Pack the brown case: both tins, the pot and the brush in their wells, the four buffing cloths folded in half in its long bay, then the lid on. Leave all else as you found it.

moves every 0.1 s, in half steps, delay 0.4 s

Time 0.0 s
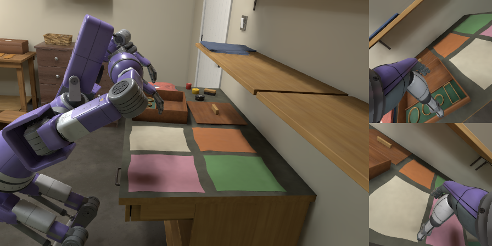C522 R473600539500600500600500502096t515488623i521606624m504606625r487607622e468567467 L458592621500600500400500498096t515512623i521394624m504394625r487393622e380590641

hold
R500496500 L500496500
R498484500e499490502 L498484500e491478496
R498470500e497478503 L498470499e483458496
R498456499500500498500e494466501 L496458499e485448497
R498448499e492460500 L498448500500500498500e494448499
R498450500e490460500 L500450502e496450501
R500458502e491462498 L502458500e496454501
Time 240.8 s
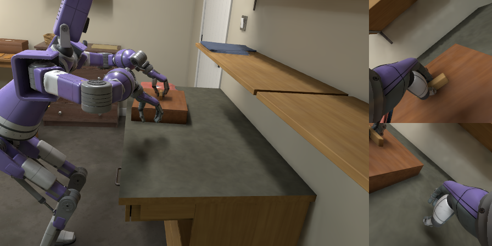C522 R476621563505600502594495532040t514520624i521574625m504574625r487575622e441571478 L481617646513599499401513500011t516465624i522439625m505439625r488439621e393588694

L500502500
Lt500469485i502518493m500511495r500504498
L500500500t500489496i502506498m500504498r500502499
Lt501500500i501500500m500499500r500499500
Lt501501500i499499500r500499500
Lt501501500i500498500m500498500r500498500
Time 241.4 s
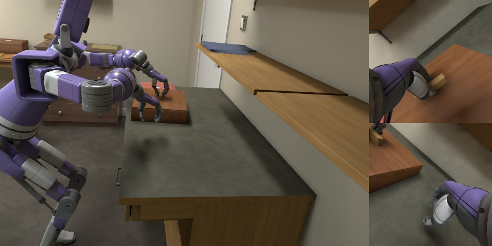C522 R476621563505600502594495532040t514520624i521574625m504574625r487575622e441571478 L481617646512599499401512500011t514465624i517439625m505439625r488439621e393588694

Lt500502500i500498500m500498500r500497500
Lt500507500i500495500m500494500r500494500
Lt500509500i501493500m500493500r500494500
Lt501506500i502496500m500496500
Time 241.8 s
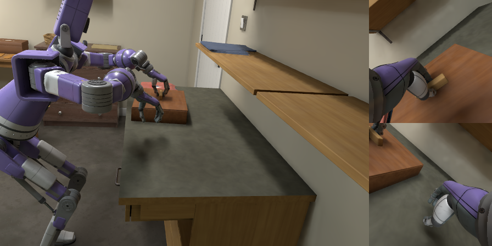C522 R476621563505600502594495532040t514520624i521574625m504574625r487575622e441571478 L481617646512599499401512500016t515468624i519436625m504437625r487437621e394588694

hold
hold
hold
Lt500501500i500499500m500499500r500498500
L500492500
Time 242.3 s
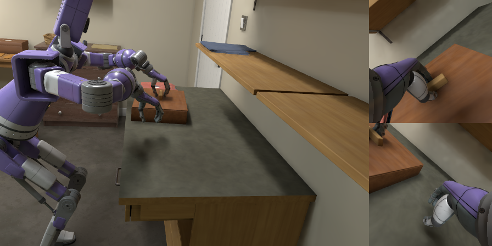C522 R476621563505600502594495532040t514520624i521574625m504574625r487575622e441571478 L481617646512599499401512500030t515476624i520430625m504430625r487431621e394588694

L498482500t500503500i500497500m500496500r500496500
L498468500t500503500i500497500
L499456502500498502500t500503500
L496444507500496502500t500507500i500494500m500494500r500494500
L491434512501494504500t500503500i500498500m500497500r500497500
L487432522501492504500t500507500i500493500m500493500r500493500e505468503
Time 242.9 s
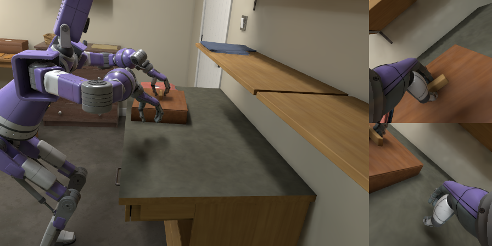C522 R476621563505600502594495532040t514520624i521574625m504574625r487575622e441571478 L481615646512599499401512500032t515477624i521429625m504429625r487428621e394588694

L482432529501490504500t500502500i500498500m500498500r500498500
L479442532501490504500t500507500i500493500m500493500r500493500
L478452530499492504500t500502500i500498500m500499500r500498500
L483468524499494504500t500507500i500493500m500494500r500493500
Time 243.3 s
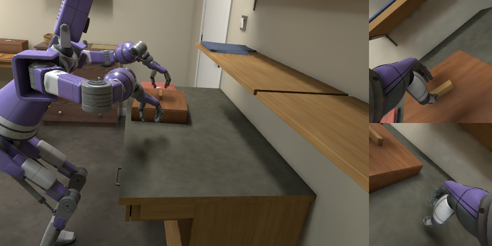C522 R476621563505600502594495532040t514520624i521574625m504574625r487575622e441571478 L480603648511599500401511497044t515482624i521424625m504424625r487423621e396584693

L489482515500494502500t500508500i500492500m500492500r500492500
L496492507i500493500r500493500
Lm500496500
hold
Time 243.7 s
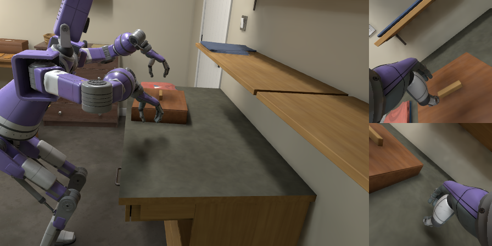C522 R476621563505600502594495532040t514520624i521574625m504574625r487575622e441571478 L475591654508600501401508491054t515488624i521418626m504418625r487418621e395578695

hold
hold
hold
hold
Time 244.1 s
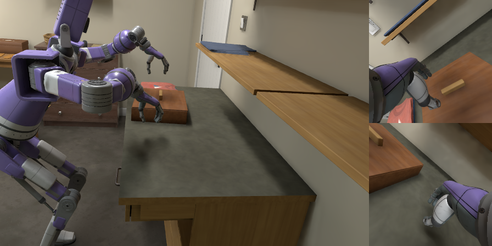C522 R476621563505600502594495532040t514520624i521574625m504574625r487575622e441571478 L474588656507600501401507488069t515495624i521411626m504411625r487410621e394577695

L502502500
hold
hold
hold
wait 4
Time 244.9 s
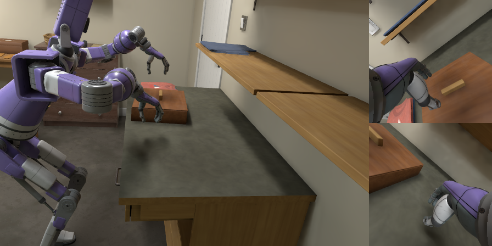C522 R476621563505600502594495532040t514520624i521574625m504574625r487575622e441571478 L474588656507600501401507488069t515495624i521411626m504411625r487410621e394577695

hold
hold
hold
hold
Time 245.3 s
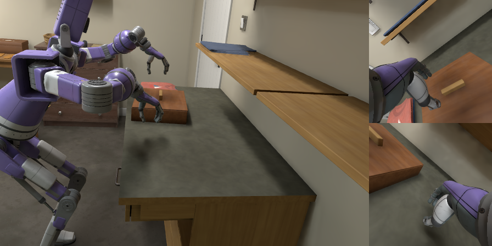C522 R476621563505600502594495532040t514520624i521574625m504574625r487575622e441571478 L474588656507600501401507488069t515495624i521411626m504411625r487410621e394577695

hold
hold
hold
hold
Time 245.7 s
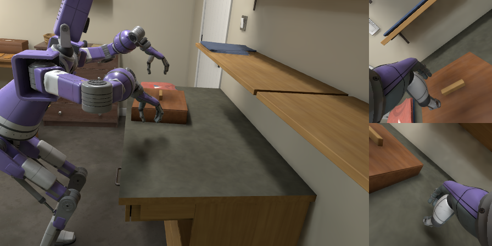C522 R476621563505600502594495532040t514520624i521574625m504574625r487575622e441571478 L474588656507600501401507488069t515495624i521411626m504411625r487410621e394577695

done
